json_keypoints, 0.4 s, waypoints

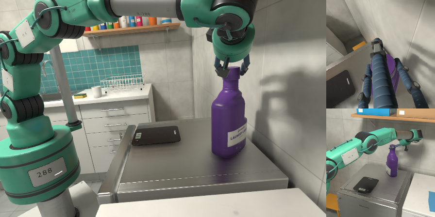R 792 519 315, -35 79 -50, 69 58 43, 66. Camera 1061 -97 381, -68 67 -30, 72 69 -9
{"arm": {"points": [834.3, 423.7, 374.8, 762.3, 493.7, 296.3, 821.7, 543.6, 333.3]}}

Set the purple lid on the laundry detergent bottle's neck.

{"arm": {"points": [833.1, 423.0, 360.5, 765.3, 496.8, 284.2, 818.8, 540.4, 317.4]}}
